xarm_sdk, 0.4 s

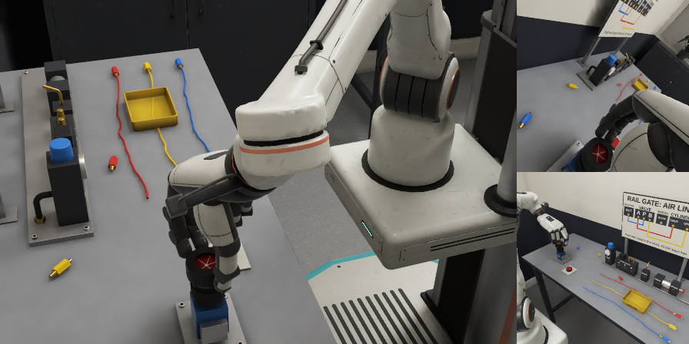R 522 312 130, 1 0 -100, 24 -97 0, 58, tips 21 27 177, 33 106 178, 9 106 178, -14 57 94, -30 55 84. Camera 677 1017 786, -25 -77 -59, -95 30 0
arm.set_servo_cartesian([522.1, 312.5, 129.6, -179.9, -0.6, 13.9])
arm.set_gripper_position(362)
arm.move_thumb(21.2, 26.7, 176.5)
arm.move_index(33.4, 106.1, 178.4)
arm.move_middle(9.0, 106.0, 178.2)
arm.move_ring(-13.7, 57.2, 93.6)
arm.move_little(-30.2, 55.3, 84.3)

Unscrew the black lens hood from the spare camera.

arm.set_servo_cartesian([521.9, 312.7, 129.4, -180.0, -0.4, 14.1])
arm.set_gripper_position(293)
arm.move_thumb(21.2, 31.7, 176.5)
arm.move_index(33.4, 100.1, 178.4)
arm.move_middle(9.0, 100.0, 178.2)
arm.move_ring(-13.8, 57.2, 92.9)
arm.move_little(-29.3, 54.6, 83.5)
